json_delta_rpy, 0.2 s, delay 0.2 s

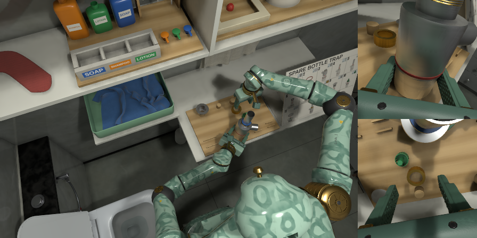R 558 -259 948, 0 -1 -100, -2 100 -1, 62. L 468 -226 845, 55 -80 -24, -83 -57 0, 61. Base. Camera 163 199 1898, 41 -14 -90, -35 -94 -1

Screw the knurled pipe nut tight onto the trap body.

{"right": {"position": {"x": 10.9, "y": -3.9, "z": -19.3}, "rotation": {"roll": 0.0, "pitch": 0.4, "yaw": 7.5}}, "left": {"grip": 0.47}}
